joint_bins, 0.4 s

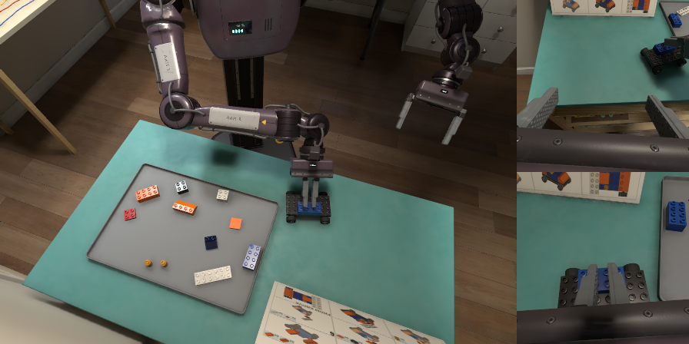R joints 52 5 -76 83 -23 -89 -72, 578 75 75, 76 -18 -63, -23 -97 0, 12. L joints 22 113 -43 114 -12 25 -96, 493 392 201, 61 -46 -64, -61 -80 0, 110. Torso joints 679. Base. Camera 883 -131 807, -50 10 -86, 20 98 0

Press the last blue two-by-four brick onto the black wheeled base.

128 161 139 159 122 159 102 120 128 128 128 128 128 128 128 255 128 128 128 128
